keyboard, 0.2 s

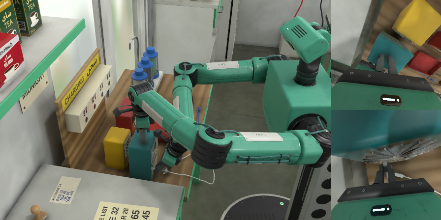R -23 1098 1115, -49 87 11, 23 1 97, 11. L -81 966 1142, 0 100 0, -11 0 99, 11. Base. Camera 1148, 0 59 81, 100 -1 0

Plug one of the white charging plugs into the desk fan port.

R> d2 x11
